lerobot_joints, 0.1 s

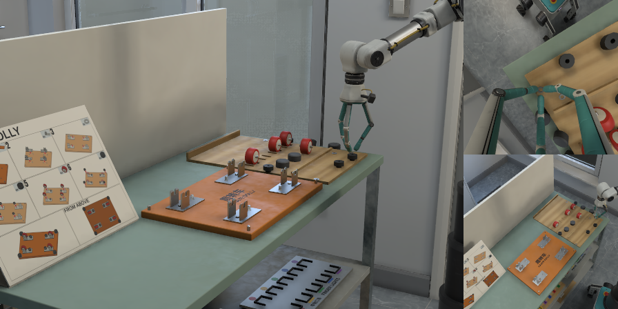R joints 35 86 -66 126 67 -67 28, 363 -438 27, 0 0 -100, 96 27 0, 14, tips 0 -14 200, 11 6 200, -11 7 199. Torso joints 469. Base. Camera 166 1819 636, 24 -93 -27, -97 -25 0
{"j1.pos": 34.6, "j2.pos": 86.2, "j3.pos": -66.2, "j4.pos": 125.9, "j5.pos": 67.2, "j6.pos": -67.2, "j7.pos": 28.0, "grip.pos": 8, "thumb_x.pos": 0.0, "thumb_y.pos": -13.6, "thumb_z.pos": 199.7, "index_x.pos": 11.3, "index_y.pos": 6.3, "index_z.pos": 199.7, "middle_x.pos": -11.4, "middle_y.pos": 7.0, "middle_z.pos": 199.0, "t1.pos": 469.4, "forward.pos": 0.0, "left.pos": 0.0, "turn_left.pos": 0.0}

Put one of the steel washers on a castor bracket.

{"j1.pos": 34.0, "j2.pos": 85.7, "j3.pos": -66.6, "j4.pos": 125.4, "j5.pos": 66.3, "j6.pos": -66.5, "j7.pos": 28.2, "grip.pos": 8, "thumb_x.pos": 0.0, "thumb_y.pos": -13.9, "thumb_z.pos": 199.2, "index_x.pos": 11.5, "index_y.pos": 6.6, "index_z.pos": 199.8, "middle_x.pos": -11.6, "middle_y.pos": 7.2, "middle_z.pos": 199.1, "t1.pos": 469.4, "forward.pos": 0.0, "left.pos": 0.1, "turn_left.pos": 0.0}
